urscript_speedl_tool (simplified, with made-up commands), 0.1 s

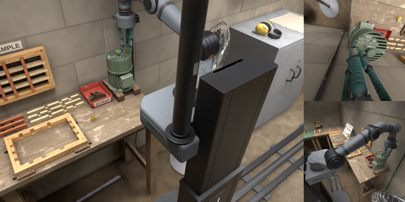R -129 658 1251, 0 100 1, -6 1 -100, 24. Base. Camera 915, 1 64 77, 100 -1 0

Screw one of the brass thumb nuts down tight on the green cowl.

speedl(in_tool([0.000, 0.000, 0.000, 0.00, 0.03, 2.22]), a=5)
rq_move(218)
set_base([0.000, 0.000, 0.00])
